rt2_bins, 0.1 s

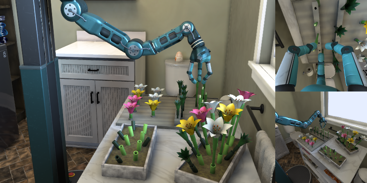R 677 -67 191, 2 1 -100, -80 60 -1, 27, tips 0 -22 153, 19 11 152, -19 11 152. Base. Camera 527 -1429 585, -10 94 -32, 99 10 0

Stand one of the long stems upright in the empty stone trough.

0 133 129 128 128 129 133 208 128 128 128 128 128 128 128 128 128 128 128 128
